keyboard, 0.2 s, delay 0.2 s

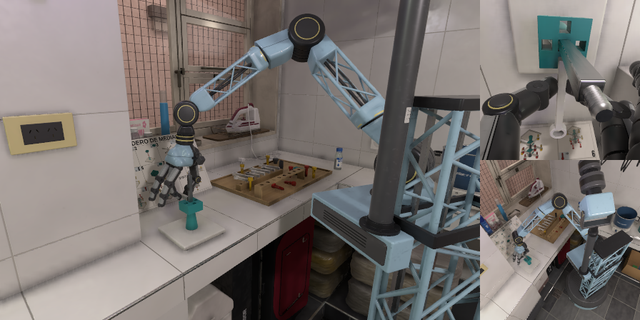R -197 375 898, -7 100 -6, -72 -9 -68, 4, tips 0 -13 175, 30 96 176, 0 14 177, -30 97 176. Base. Camera 503, 0 27 96, 100 -1 0

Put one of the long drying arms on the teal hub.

> r1 x1 thumb 0 -11 4 middle 0 18 7
